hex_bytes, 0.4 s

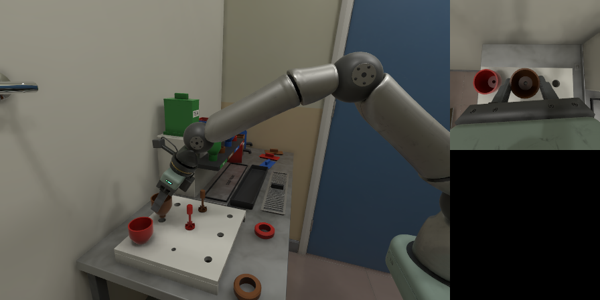R -167 333 536, -49 87 10, 20 0 98, 56. Base. Camera 437, 1 31 95, 100 -3 0

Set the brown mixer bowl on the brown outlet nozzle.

8519B142B7A770C89E93D800800800
